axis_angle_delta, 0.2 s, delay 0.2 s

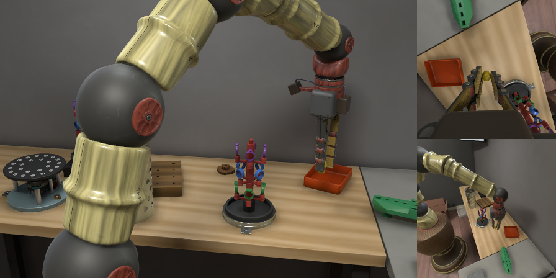R 441 -497 131, 0 -1 -100, -76 65 -1, 19. Base. Camera -527 -82 606, 91 -14 -38, -15 -99 0

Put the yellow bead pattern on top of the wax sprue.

position: 0.2 7.8 6.6; rotation: 0.97 0.23 0.05 0.6; gripper: 1.2
base: 0.0 0.0 0.0
